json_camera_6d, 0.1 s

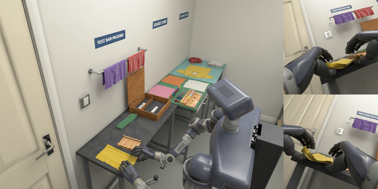R -50 419 1321, -89 41 21, -45 -88 -18, 34, tips 15 23 124, 21 72 125, 4 72 125, -13 72 122, -28 74 110. L -95 458 1252, -42 4 90, 45 88 17, 33, tips 16 -24 124, 21 -70 125, 4 -74 125, -12 -70 122, -27 -72 109. Base. Camera 1831, 1 -88 -48
{"right": {"position": [-0.050, 0.419, 1.321], "rotation": [-0.109, 0.248, -0.962, -0.445, -0.878, -0.176], "gripper": 0.034, "thumb": [0.015, 0.023, 0.124], "index": [0.021, 0.072, 0.125], "middle": [0.004, 0.072, 0.125], "ring": [-0.013, 0.072, 0.122], "little": [-0.028, 0.074, 0.110]}, "left": {"position": [-0.095, 0.458, 1.252], "rotation": [0.788, -0.476, 0.390, 0.446, 0.879, 0.170], "gripper": 0.033, "thumb": [0.016, -0.024, 0.124], "index": [0.021, -0.070, 0.125], "middle": [0.004, -0.074, 0.125], "ring": [-0.012, -0.070, 0.122], "little": [-0.027, -0.072, 0.109]}, "base": [0.000, 0.000, 0.000]}

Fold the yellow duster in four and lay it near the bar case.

{"right": {"position": [-0.050, 0.419, 1.321], "rotation": [-0.109, 0.249, -0.962, -0.446, -0.878, -0.176], "gripper": 0.034, "thumb": [0.015, 0.022, 0.124], "index": [0.021, 0.072, 0.125], "middle": [0.004, 0.072, 0.125], "ring": [-0.013, 0.072, 0.122], "little": [-0.028, 0.074, 0.110]}, "left": {"position": [-0.096, 0.457, 1.252], "rotation": [0.788, -0.476, 0.391, 0.444, 0.879, 0.175], "gripper": 0.036, "thumb": [0.014, -0.021, 0.124], "index": [0.021, -0.072, 0.125], "middle": [0.004, -0.072, 0.125], "ring": [-0.012, -0.073, 0.122], "little": [-0.027, -0.075, 0.109]}, "base": [0.000, 0.000, 0.000]}
